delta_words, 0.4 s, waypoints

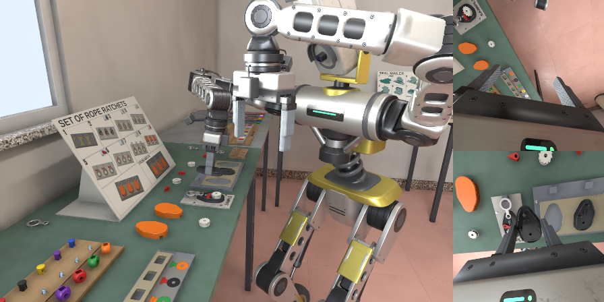R -50 340 878, -14 99 1, 11 1 99, 49. L 65 156 562, 0 100 0, 63 0 -78, 110. Base. Camera 425, 0 31 95, 100 0 0

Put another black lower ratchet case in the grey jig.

R near 1 tipaway 0 close 6 L near 1 tipaway 0 B474502434
